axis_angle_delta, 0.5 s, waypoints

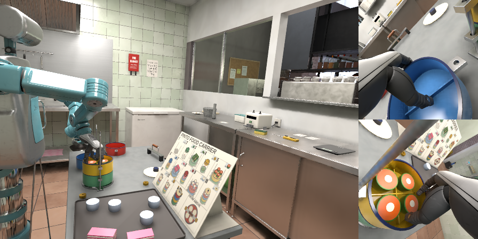R 350 -93 892, -15 -14 -98, 70 -71 -1, 33, tips 14 13 125, 15 79 125, 7 44 66. L 388 151 810, 5 1 -100, -100 -3 -5, 65, tips 15 -6 124, 22 -85 125, 4 -85 125. Base. Camera 273 -1104 1279, 45 88 -16, 89 -45 6

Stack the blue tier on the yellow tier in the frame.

right position: 0.2 -0.7 18.5; rotation: -0.46 -0.33 -0.82 1.1; gripper: 3.3; thumb: 0.1 0.1 0.0; index: 0.0 0.0 0.0; middle: 0.0 0.0 0.8
left position: 0.2 -1.4 18.4; rotation: -0.37 -0.92 0.13 0.1; gripper: 5.0; thumb: 0.2 -2.9 -0.3; index: -0.1 1.9 -0.2; middle: 0.0 1.0 -0.1
base: 0.0 0.0 0.0
